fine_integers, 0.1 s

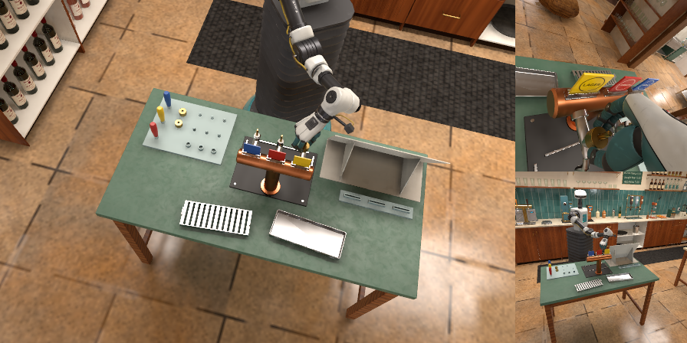R 614 -291 232, 0 0 -100, 18 -98 0, 27, tips 15 25 124, 23 67 126, 6 67 126, -10 43 55, -22 42 51. Base. Camera 1254 -804 1552, -40 21 -89, 36 93 6
61362,-29145,23200,-31273,-2838,36,2687,1494,2503,12433,2339,6692,12569,608,6689,12554,-995,4270,5545,-2198,4168,5064,0,0,0

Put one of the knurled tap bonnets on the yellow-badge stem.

61255,-29137,23227,-30369,-7959,47,3326,1433,2207,12416,2251,7023,12552,615,7052,12544,-1012,4250,5562,-2160,4168,5065,-7,1,0
